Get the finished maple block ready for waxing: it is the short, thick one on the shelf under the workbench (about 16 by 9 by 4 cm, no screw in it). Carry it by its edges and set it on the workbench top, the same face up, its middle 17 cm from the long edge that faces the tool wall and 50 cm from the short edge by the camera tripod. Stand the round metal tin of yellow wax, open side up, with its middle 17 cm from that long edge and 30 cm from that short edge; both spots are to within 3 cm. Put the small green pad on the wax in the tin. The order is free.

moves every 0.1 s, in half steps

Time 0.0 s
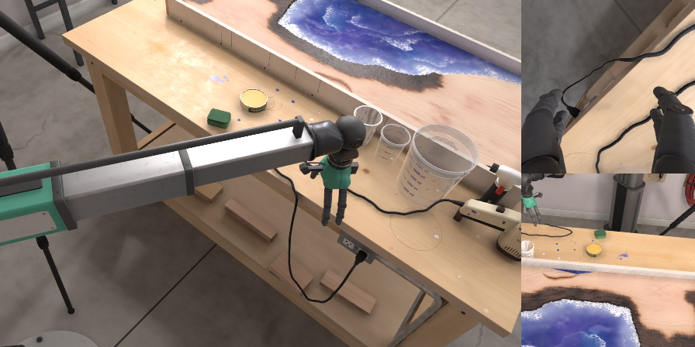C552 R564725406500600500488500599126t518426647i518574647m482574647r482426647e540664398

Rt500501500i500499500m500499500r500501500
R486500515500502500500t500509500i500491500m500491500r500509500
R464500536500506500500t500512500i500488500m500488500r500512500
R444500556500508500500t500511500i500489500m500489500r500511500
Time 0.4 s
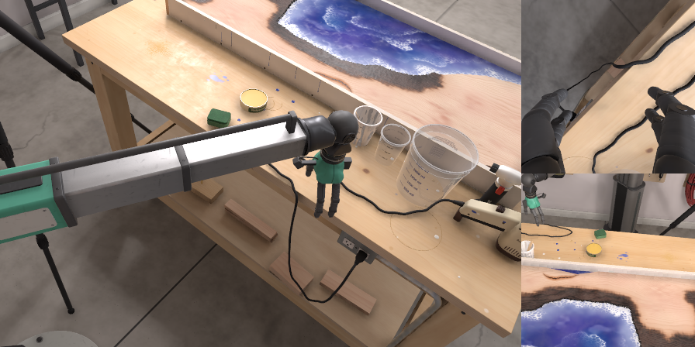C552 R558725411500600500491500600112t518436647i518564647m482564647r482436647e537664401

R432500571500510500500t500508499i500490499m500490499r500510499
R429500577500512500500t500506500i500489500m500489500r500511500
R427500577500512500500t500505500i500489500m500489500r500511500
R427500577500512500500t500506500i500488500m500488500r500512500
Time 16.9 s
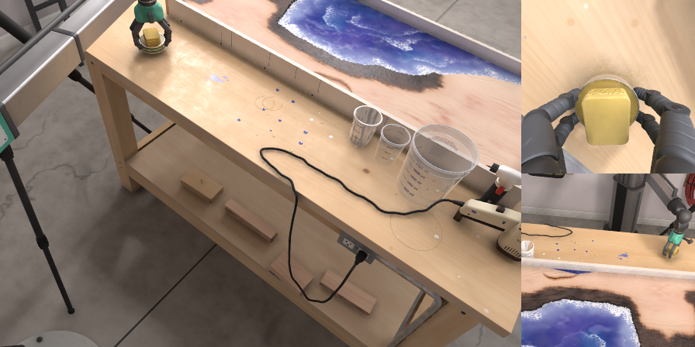C552 R427730568500600500595500532072t519455646i518543646m482542646r482454647e419668544

R500528500e500528498
R500518498e500520498
hold
hold
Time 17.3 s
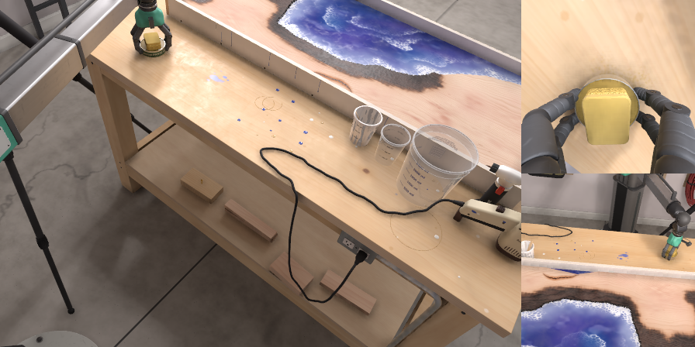C552 R427734567500600500595500532072t519455646i518543646m482542646r482454646e419672544

hold
Ri500476496m500476496r500527496
Rt500507500i500488499m500488499r500513499
Rt500499500i500500501m500500501r500500501
Rt500498500i500502500m500502500r500498500
Rt500497500i500503500m500503500r500497500
Rt500497500i500503500m500503500r500497500
Rt500492500i500509500m500510500r500492500
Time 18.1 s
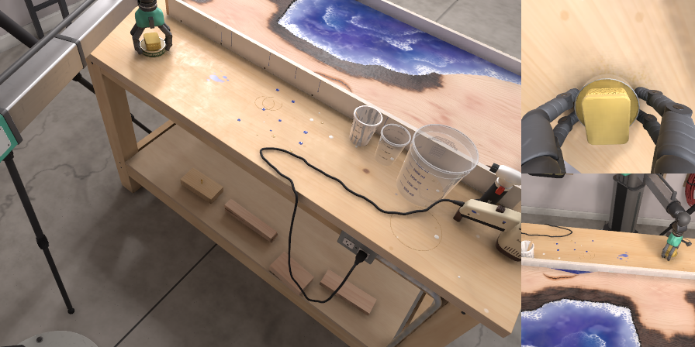C552 R427734567500600500595500532080t519451646i518547647m482546647r482450647e419672544

Rt500487500i500515500m500516500r500487500
Rr500490500
hold
hold
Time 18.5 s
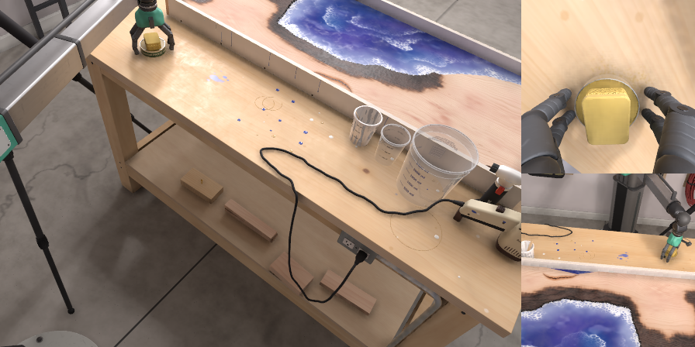C552 R427734567500600500595500532106t519439647i518561647m482561647r482439647e419672544

hold
hold
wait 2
R506500483496500498500
R517500454488500497500
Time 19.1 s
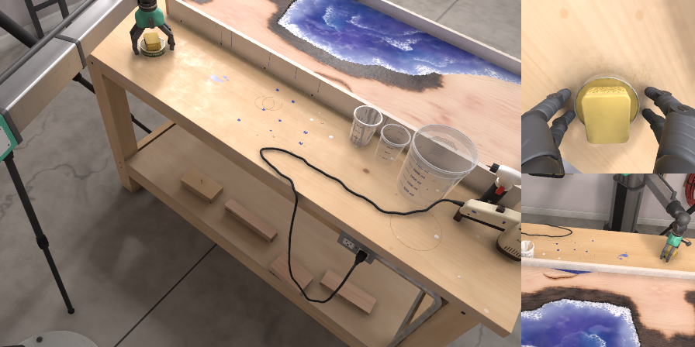C552 R427734566501600499595500532106t519439646i518561647m482561647r482439647e419672543

R526498426481500494500
R530496409475500491500
R528492406475492491500
R528490410477482491500
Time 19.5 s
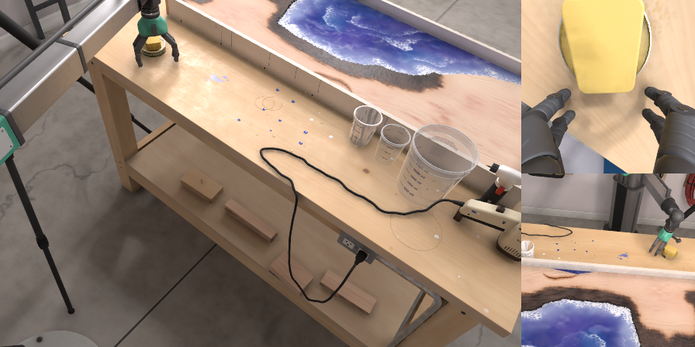C552 R434733547507598482594500534106t519439646i518561647m482561647r482439647e421672534

R527488414477474489500
R527488414479472490500
R530490409487470493500
R531496401494468497500
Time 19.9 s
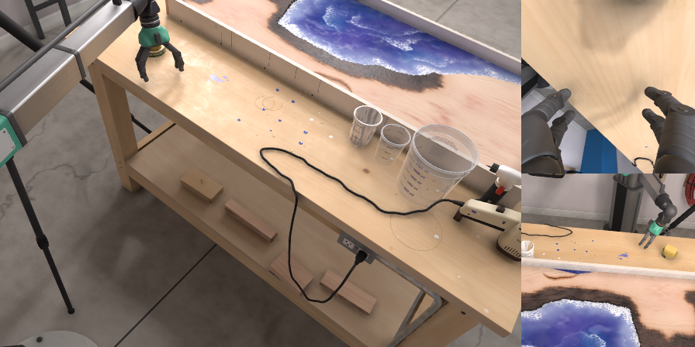C552 R441730527518594472585500553106t519439646i518561647m482561647r482439647e421673521

R531498399498466500500
R533500399500466500500
R533498399500468498500
R531496397498468496500
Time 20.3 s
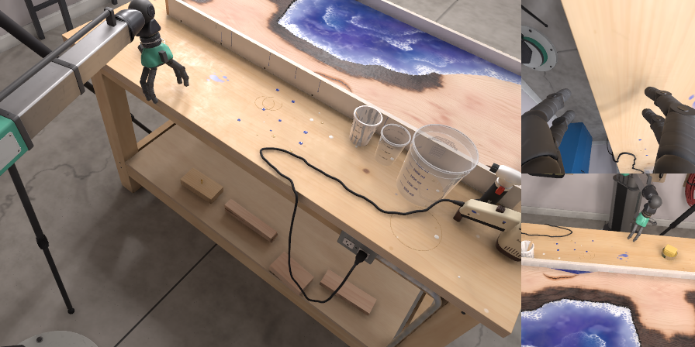C552 R448730504525594477568500573106t519439646i518561647m482561647r482439647e422672496

R531496397496466496500
R531496399496466496500
R533494399496468496500
R531494399496468496500
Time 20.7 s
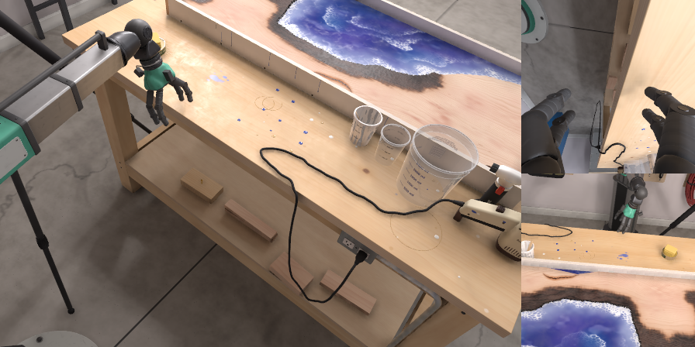C552 R455729484533593482550500587106t519439646i518561647m482561647r482439647e423672470

R531496397497466494500
R533496397497466494500
R531496403498470496500
R528496408500472498500
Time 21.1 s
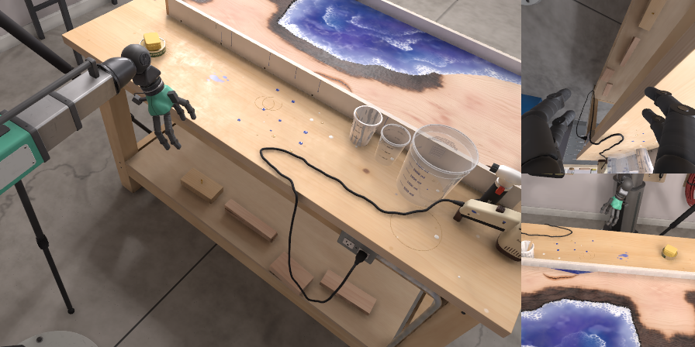C552 R463728459541591490523500597106t519439646i518561647m482561647r482439647e424673444

R524498424500480500500
R518500446
R511500469
R504500484
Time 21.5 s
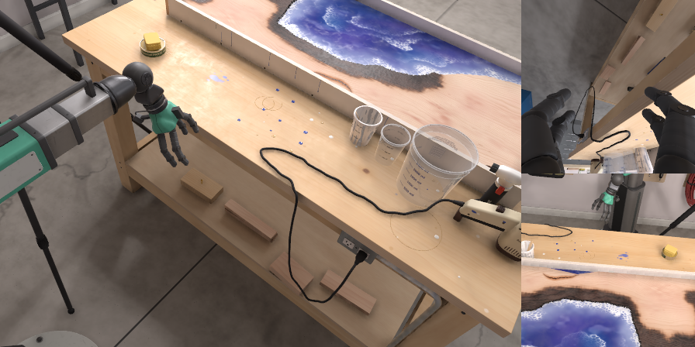C552 R467728447541591494515500599106t519439646i518561647m482561647r482439647e427672430

R503500494
hold
R500500500
hold
hold
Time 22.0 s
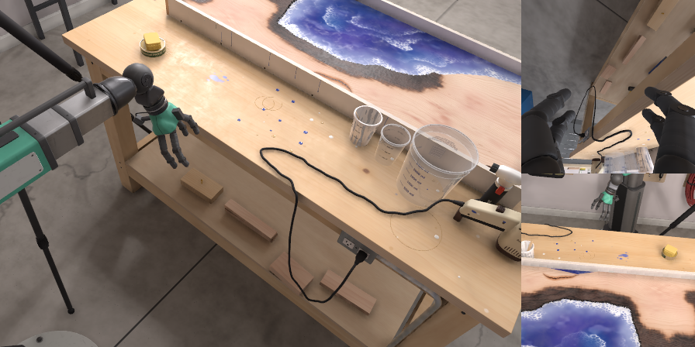C552 R467728446541591494515500599106t519439646i518561647m482561647r482439647e427672430

R500502500
R500506500
R500514500e498514500
R500520500e498522500
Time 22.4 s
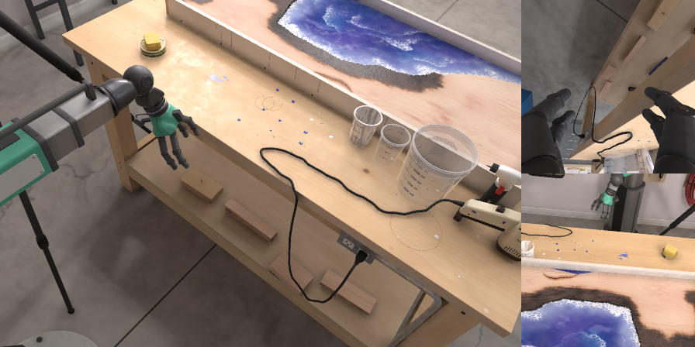C552 R467730446541591494515500599106t519439646i518561647m482561647r482439647e427674430

R500526500e498528500
R500532500e498534500
R500540500e500538500
R500544500e500542500
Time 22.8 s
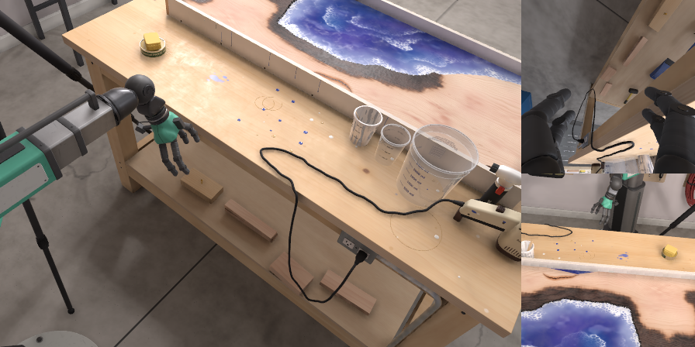C552 R467738446541591494515500599106t519439646i518561647m482561647r482439647e427681430

R500550500e502542500
R500554500e506542501
R500556500e506542501
R500554500e502542500
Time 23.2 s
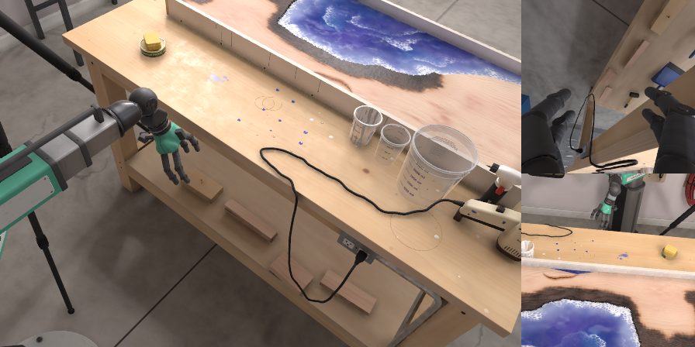C552 R467747446540592494515500599106t519439646i518561647m482561647r482439647e427691430

R500550500e500542500
R500552500e500542500
R500552500e500542500
R500552500e500542500
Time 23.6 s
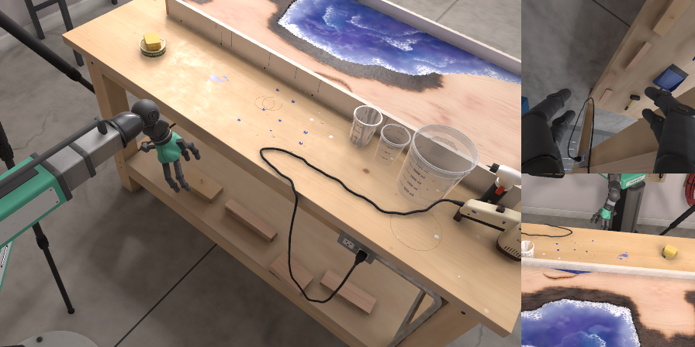C552 R467757446540591494515500599106t519439646i518561647m482561647r482439647e427701430

R500554500e500542500
R500554500e502542500
R500550500e498542500
R500550500e498542500
